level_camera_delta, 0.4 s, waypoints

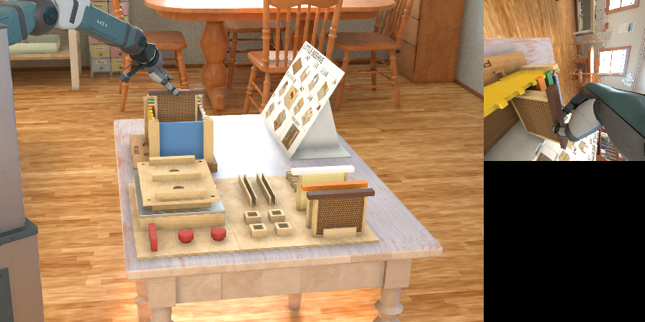R -183 602 2061, 64 76 10, -20 5 98, 7, tips 16 31 125, 15 61 126, 6 45 62. Base. Camera 804, 1 37 93, 100 -2 0

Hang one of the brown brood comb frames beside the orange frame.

R500538502499499499493t500511497i502488496m500500500 B500500500
